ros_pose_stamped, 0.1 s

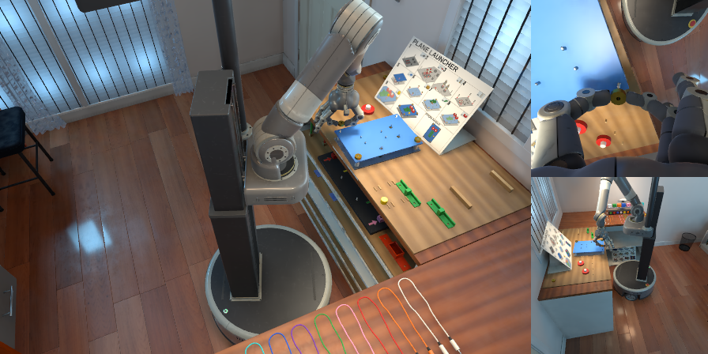R 321 330 898, 0 0 -100, -100 8 0, 21, tips 0 -25 157, 30 96 176, 0 19 159, -30 95 176. Base. Camera 85 -848 1955, -5 65 -76, 100 1 -5
pose: {position: {x: 0.3206, y: 0.3304, z: 0.8978}, orientation: {x: -0.679, y: 0.734, z: 0.000, w: 0.001}}
gripper: {position: 0.0211}
thumb: {thumb_x: 0.0000, thumb_y: -0.0252, thumb_z: 0.1572}
index: {index_x: 0.0303, index_y: 0.0959, index_z: 0.1757}
middle: {middle_x: 0.0000, middle_y: 0.0192, middle_z: 0.1594}
ring: {ring_x: -0.0303, ring_y: 0.0948, ring_z: 0.1759}
base: {forward: 0.0000, left: 0.0000, turn_left: 0.000}

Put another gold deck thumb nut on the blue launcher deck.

pose: {position: {x: 0.3206, y: 0.3304, z: 0.8916}, orientation: {x: -0.679, y: 0.734, z: -0.001, w: -0.003}}
gripper: {position: 0.0062}
thumb: {thumb_x: 0.0000, thumb_y: -0.0208, thumb_z: 0.1555}
index: {index_x: 0.0303, index_y: 0.0956, index_z: 0.1759}
middle: {middle_x: 0.0000, middle_y: 0.0126, middle_z: 0.1563}
ring: {ring_x: -0.0303, ring_y: 0.0953, ring_z: 0.1766}
base: {forward: 0.0002, left: 0.0000, turn_left: -0.001}
